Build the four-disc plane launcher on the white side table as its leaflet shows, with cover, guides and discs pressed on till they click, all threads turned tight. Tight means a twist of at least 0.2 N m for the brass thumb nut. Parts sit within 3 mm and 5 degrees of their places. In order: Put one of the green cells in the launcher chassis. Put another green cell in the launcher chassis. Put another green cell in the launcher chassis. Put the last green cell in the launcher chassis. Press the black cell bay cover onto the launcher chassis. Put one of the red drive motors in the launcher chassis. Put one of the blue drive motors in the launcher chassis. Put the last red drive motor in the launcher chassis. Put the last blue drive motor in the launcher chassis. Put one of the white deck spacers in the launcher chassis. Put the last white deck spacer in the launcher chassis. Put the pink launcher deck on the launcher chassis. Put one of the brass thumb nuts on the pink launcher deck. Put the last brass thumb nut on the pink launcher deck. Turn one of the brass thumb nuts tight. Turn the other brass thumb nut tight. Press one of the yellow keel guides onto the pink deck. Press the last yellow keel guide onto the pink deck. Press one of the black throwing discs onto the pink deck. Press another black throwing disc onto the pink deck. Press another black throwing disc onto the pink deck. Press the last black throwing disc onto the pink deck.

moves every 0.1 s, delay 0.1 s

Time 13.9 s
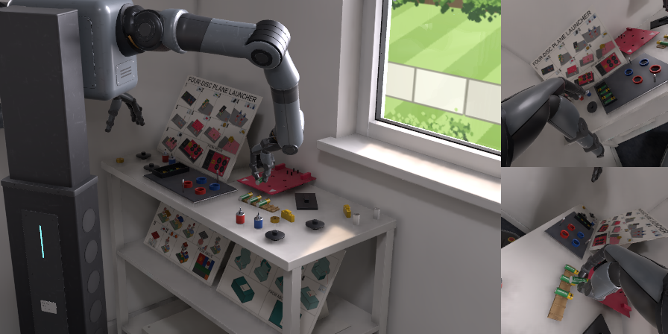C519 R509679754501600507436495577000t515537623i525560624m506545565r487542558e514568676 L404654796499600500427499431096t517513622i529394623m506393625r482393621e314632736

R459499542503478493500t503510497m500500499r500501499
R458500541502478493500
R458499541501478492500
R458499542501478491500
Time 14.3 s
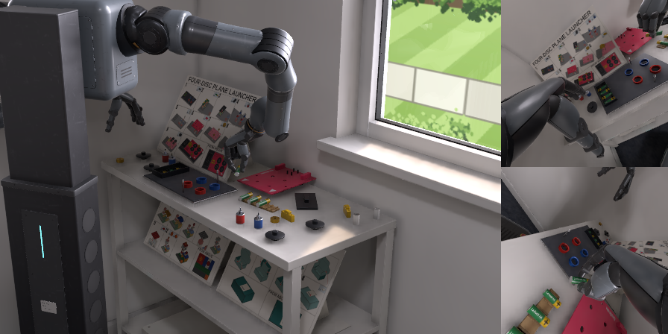C519 R492678772508599512414501552000t516537623i525560624m506545564r486543557e517575689 L404654796499600500427499431096t517513622i529394623m506393625r482393621e314632736

R458499543500478491500
R458499542500478492500
R458499541500478491500
R458499541499479490500
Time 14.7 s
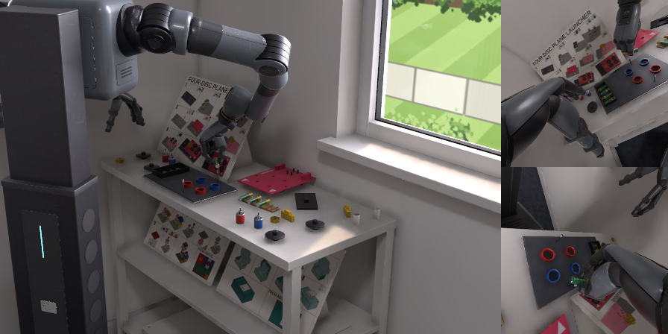C519 R476678788516597517404512525000t516537623i525560625m506545564r486543557e516582710 L404654796499600500427499431096t517513622i529394623m506393625r482393621e314632736

R458499541498479490500
R458500541498479490500
R460503539498481490500
R463506537498482490500t504509497
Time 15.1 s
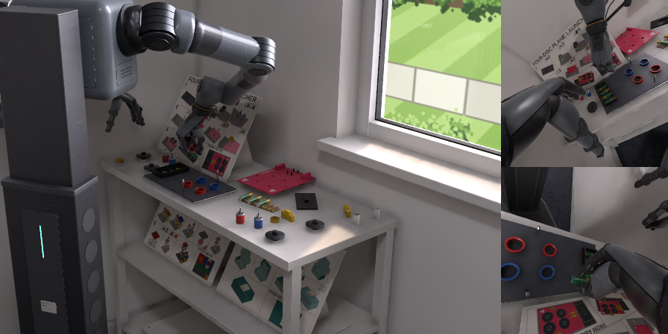C519 R456678807525594522404528490000t516537623i525560625m506545564r486543557e507587736 L404654796499600500427499431096t517513622i529394623m506393625r482393621e314632736

R472511527499487493500
R484516515500493496500
R495514505500497498500
hold
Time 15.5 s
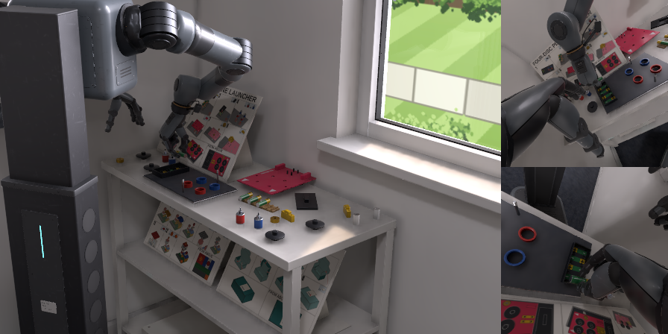C519 R443683819530592525412537471000t517537623i525560625m506545564r486543557e492591752 L404654797499600499427499431096t517513622i529394623m506393625r482393621e314632736

hold
hold
R499501500
R498508500501501502500
